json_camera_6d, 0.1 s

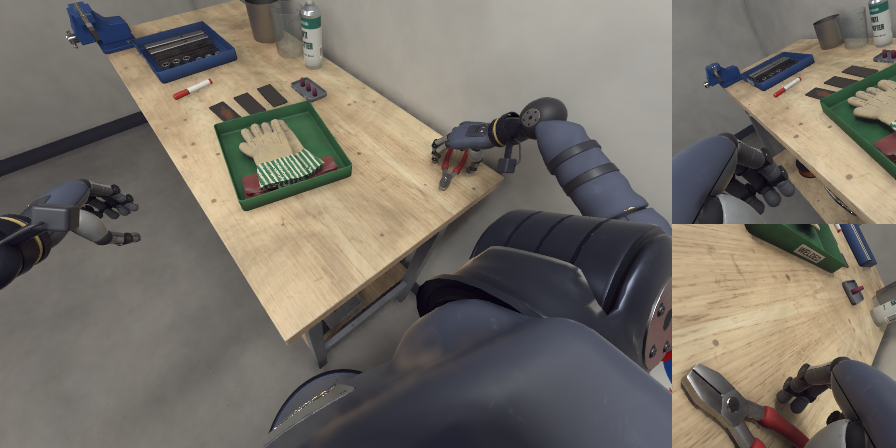R 299 -155 724, 11 35 93, -87 -42 26, 70, tips 15 4 124, 24 90 125, 6 90 125, -10 40 66, -21 40 60. L -326 -4 449, 20 25 95, 36 88 -31, 36, tips 15 -21 124, 21 -73 126, 4 -73 125, -13 -73 122, -28 -75 109. Camera 526, 0 -57 -82
{"right": {"position": [0.299, -0.155, 0.724], "rotation": [-0.487, 0.834, -0.258, -0.867, -0.425, 0.262], "gripper": 0.070, "thumb": [0.015, 0.004, 0.124], "index": [0.024, 0.090, 0.125], "middle": [0.006, 0.090, 0.125], "ring": [-0.010, 0.040, 0.066], "little": [-0.021, 0.040, 0.060]}, "left": {"position": [-0.326, -0.004, 0.449], "rotation": [0.910, -0.406, -0.082, 0.364, 0.878, -0.310], "gripper": 0.036, "thumb": [0.015, -0.021, 0.124], "index": [0.021, -0.073, 0.126], "middle": [0.004, -0.073, 0.125], "ring": [-0.013, -0.073, 0.122], "little": [-0.028, -0.075, 0.109]}}

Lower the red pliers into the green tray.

{"right": {"position": [0.299, -0.154, 0.726], "rotation": [-0.487, 0.835, -0.257, -0.867, -0.425, 0.261], "gripper": 0.070, "thumb": [0.015, 0.004, 0.124], "index": [0.023, 0.090, 0.125], "middle": [0.006, 0.089, 0.125], "ring": [-0.010, 0.040, 0.066], "little": [-0.021, 0.040, 0.060]}, "left": {"position": [-0.326, -0.004, 0.449], "rotation": [0.910, -0.406, -0.082, 0.364, 0.878, -0.310], "gripper": 0.036, "thumb": [0.015, -0.021, 0.124], "index": [0.021, -0.073, 0.126], "middle": [0.004, -0.073, 0.125], "ring": [-0.013, -0.073, 0.122], "little": [-0.028, -0.075, 0.109]}}
